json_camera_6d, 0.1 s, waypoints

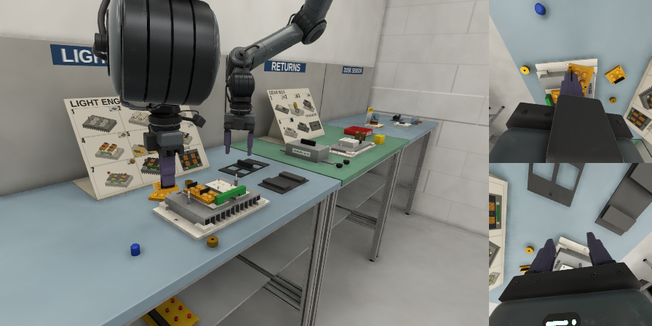R -19 -41 943, -5 95 32, 99 8 -8, 61. L -180 39 675, -5 94 33, -53 -30 79, 1. Base. Camera 381, 5 -95 -32
{"right": {"position": [-0.019, -0.041, 0.943], "rotation": [0.098, -0.314, 0.944, 0.994, 0.077, -0.077], "gripper": 0.061}, "left": {"position": [-0.180, 0.039, 0.675], "rotation": [-0.847, 0.134, -0.514, -0.529, -0.302, 0.793], "gripper": 0.001}, "base": [0.000, 0.000, 0.000]}

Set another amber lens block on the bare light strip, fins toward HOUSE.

{"right": {"position": [-0.020, -0.041, 0.943], "rotation": [0.098, -0.314, 0.944, 0.994, 0.077, -0.077], "gripper": 0.061}, "left": {"position": [-0.145, 0.015, 0.698], "rotation": [-0.981, -0.107, 0.165, 0.191, -0.314, 0.930], "gripper": 0.000}, "base": [0.000, 0.000, 0.000]}
